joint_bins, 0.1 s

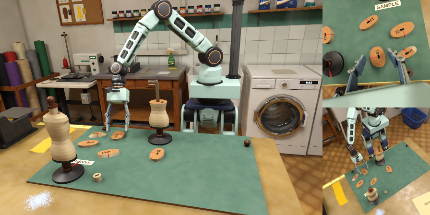R joints 61 43 6 100 42 32 -100, 440 -406 58, 46 6 -88, 13 -99 0, 76. Torso joints 428. Base. Camera 1316 48 517, -90 -24 -36, -24 97 -5

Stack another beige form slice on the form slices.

129 130 129 129 129 126 126 140 128 128 128 128
